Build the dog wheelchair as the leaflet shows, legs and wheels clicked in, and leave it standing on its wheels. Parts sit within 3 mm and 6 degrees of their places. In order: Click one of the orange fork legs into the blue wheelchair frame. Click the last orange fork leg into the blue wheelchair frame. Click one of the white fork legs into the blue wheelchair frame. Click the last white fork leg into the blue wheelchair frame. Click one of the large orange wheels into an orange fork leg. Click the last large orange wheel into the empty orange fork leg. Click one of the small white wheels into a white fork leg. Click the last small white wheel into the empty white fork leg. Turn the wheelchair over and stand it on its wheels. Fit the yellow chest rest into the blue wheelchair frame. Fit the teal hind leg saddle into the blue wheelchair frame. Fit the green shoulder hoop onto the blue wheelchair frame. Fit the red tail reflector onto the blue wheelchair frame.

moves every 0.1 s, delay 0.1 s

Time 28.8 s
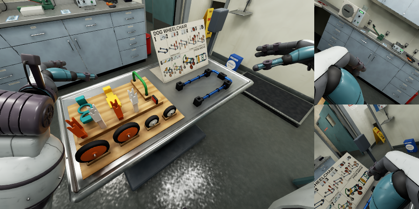C550 R595555348424543549554500584119t521486652i530630654m506630655e645620227 L428563341530542586593509463119t521513652i530370654m506370654e404639228 E482550

hold
R504501506503500500500t500503501i500497501m500496500
R510504515507501500500t500507501i500493501m500493500
R516508526511502500500t500510501i500490501m500490500
R521510535515503501500t500511501i500489500m500489500
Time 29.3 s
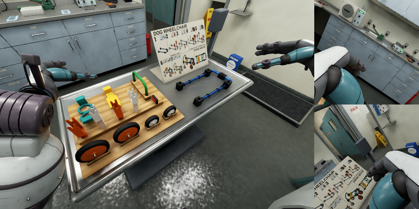C550 R598556353424540552555494584113t521491653i530624655m506625654e643623227 L428563341530542586593509463119t521513652i530370654m506370654e404639228 E482550

R521509534516503501500t500510500i500490500m500489500
R517508528513502500500t500511500i500490500m500489500
R511505517508502500500t500510500i500490500m500489500
R505502507t500510500i500489500m500489500
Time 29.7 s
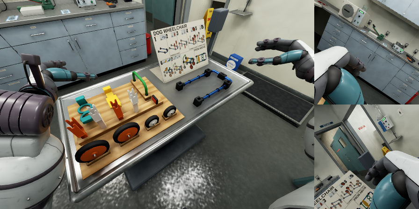C550 R606559366426528561557478579086t522505653i530611655m506612654e634630229 L428563341530543586593509463119t521513652i530370654m506370654e404639228 E482550

Rt500511500i500489500m500489500
Rt500510500i500489500m500488500
Rt500509500i500495500m500494500
Rt500507500i500495500m500495500
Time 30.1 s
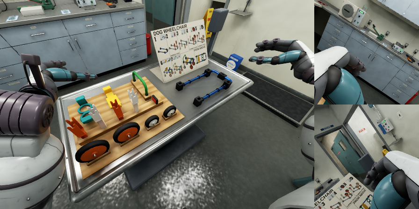C550 R607559367427527562558477578061t521517653i530597655m506598655e633631229 L428563341530542586593509463119t521513652i530370654m506370654e404639228 E482550

Rt500502500i500496500m500497500
Rt500502500m500497500
Rt500504499i500496499 B500499500
Rt500500499i500499500 B499497501
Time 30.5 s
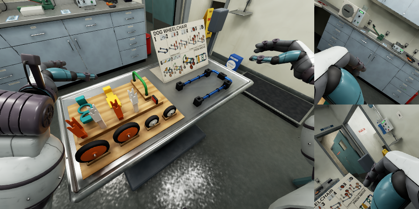C550 R607559367427527562558477578052t522521653i530593655m506594655e633631229 L428564341530542586593509463119t521513652i530370654m506370654e404639228 E482550

Rt500501500i500501500 B498496502
B498494502
Ri500501500 B498493502
B497492503
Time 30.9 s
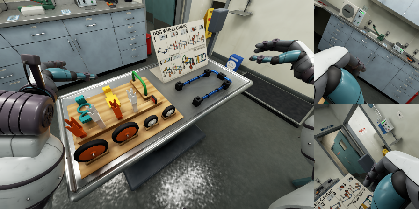C550 R607559367427527562558477578051t521522653i530593655m506593654e633631229 L428563341530542586593509463119t521513652i530370654m506370654e403639228 E482550

B497492503
B496491503
B496490504
B497490504
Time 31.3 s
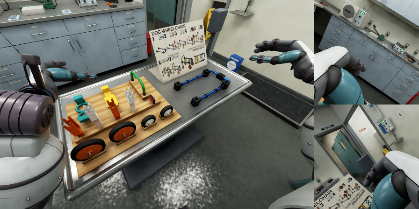C550 R607559367427527562558477578050t522523653i530593655m506593654e633631229 L428564341530542586593509463119t521513652i530370654m506370654e403639228 E482550

B497491503
B497491503
B497492503
B497493503
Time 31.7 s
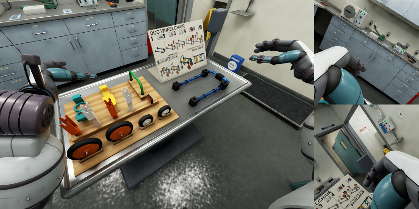C550 R607559367427527562558477578050t522523653i530593655m506593654e633631229 L428564341530542586593509463119t521513652i530370654m506370654e403639228 E482550

B497494502
B498495502
B499496501
hold
